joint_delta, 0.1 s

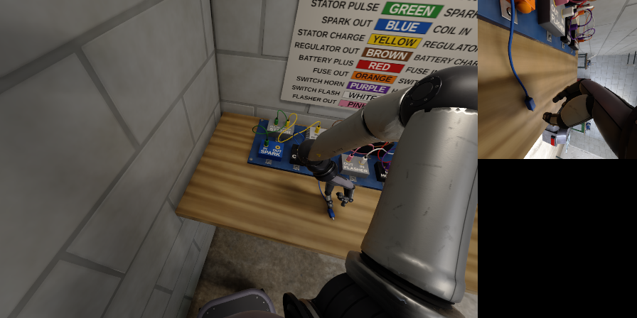R joints 135 33 -3 110 110 73 -61, 309 -373 62, -54 8 -84, -14 -99 0, 14, tips 13 21 104, 13 59 106, 5 36 62, -9 34 55. Torso joints 799. Base. Head -14 52. Camera 124 -21 615, 60 -15 -78, -25 -97 0

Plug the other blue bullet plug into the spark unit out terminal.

R486501504495498494505500t500500500i499501500m500500500r500500500 B500500500
